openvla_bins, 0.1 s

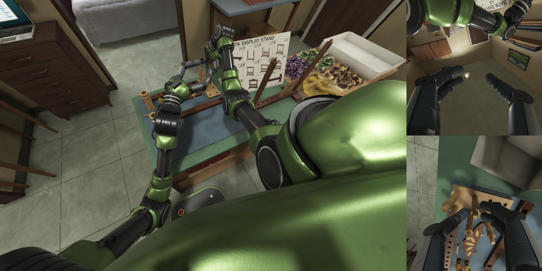R 46 -410 854, 0 48 88, 72 61 -33, 19, tips 0 -18 146, 12 18 147, -12 19 147. L -1 -239 485, 74 -66 10, -67 -74 10, 39, tips 0 29 145, 12 -28 146, -12 -27 146. Base. Head -26 61. Camera 673, 0 -48 -88

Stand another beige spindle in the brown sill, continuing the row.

128 128 128 128 128 128 19 128 130 128 128 127 128 128 127 128 128 128 128 128 128 128 80 128 128 128 128 128 128 128 128 128 128 128 128 128 128
